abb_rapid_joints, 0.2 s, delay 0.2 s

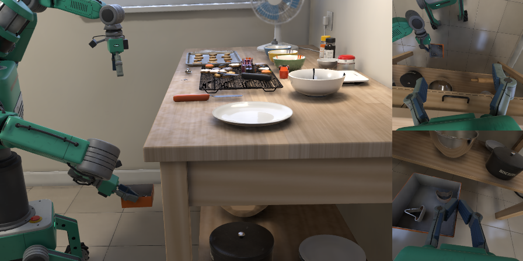R joints 73 28 60 120 8 99 126, 462 -182 114, 80 -22 -56, -27 -96 0, 3. L joints 156 -7 31 83 -7 -74 34, 471 48 531, 0 0 -100, 0 100 0, 116. Torso joints 15. Base. Camera 285 -1576 829, 27 91 -32, 95 -30 -4
T_ROB_R: MoveAbsJ [73.1,27.6,59.7,120.2,8.3,99.2,125.6], vmax, fine, tool0;
T_ROB_R: g_MoveTo 3.0;
T_ROB_L: MoveAbsJ [156.3,-6.8,31.5,82.8,-7.2,-73.5,33.5], vmax, fine, tool0;
T_ROB_L: g_MoveTo 116.0;
Set_torso [14.8];
Set_base [0.0,0.0,0.0];

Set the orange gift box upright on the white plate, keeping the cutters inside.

T_ROB_R: MoveAbsJ [73.1,27.3,59.9,120.1,8.5,99.5,125.5], vmax, fine, tool0;
T_ROB_R: g_MoveTo 0.0;
T_ROB_L: MoveAbsJ [156.3,-6.4,31.3,83.1,-7.3,-73.3,33.3], vmax, fine, tool0;
Set_base [-35.4,-72.5,0.9];
